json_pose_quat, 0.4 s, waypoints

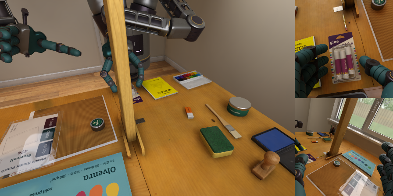R 528 -444 240, 85 53 -7, 52 -78 35, 202, tips 0 -120 232, 37 117 235, 0 117 235, -37 117 235. L 561 -161 41, 59 0 -81, -17 -98 -12, 88, tips 0 59 232, 37 -57 235, 0 -57 235, -37 -62 234. Camera 1204 -286 413, -77 28 -58, 36 93 -2
{"right": {"position": [0.528, -0.444, 0.240], "rotation": [0.068, -0.656, -0.324, -0.678], "gripper": 0.202, "thumb": [0.000, -0.120, 0.232], "index": [0.037, 0.117, 0.235], "middle": [0.000, 0.117, 0.235], "ring": [-0.037, 0.117, 0.235]}, "left": {"position": [0.561, -0.161, 0.041], "rotation": [0.031, -0.946, 0.098, -0.308], "gripper": 0.088, "thumb": [0.000, 0.059, 0.232], "index": [0.037, -0.057, 0.235], "middle": [0.000, -0.057, 0.235], "ring": [-0.037, -0.062, 0.234]}}

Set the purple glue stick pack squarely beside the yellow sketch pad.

{"right": {"position": [0.528, -0.444, 0.239], "rotation": [0.067, -0.656, -0.325, -0.678], "thumb": [0.000, -0.119, 0.232], "index": [0.037, 0.116, 0.235], "middle": [0.000, 0.116, 0.235], "ring": [-0.037, 0.116, 0.235]}, "left": {"position": [0.562, -0.160, 0.051], "rotation": [0.024, -0.946, 0.096, -0.310], "thumb": [0.000, 0.060, 0.232], "index": [0.037, -0.058, 0.235], "ring": [-0.037, -0.062, 0.236]}}
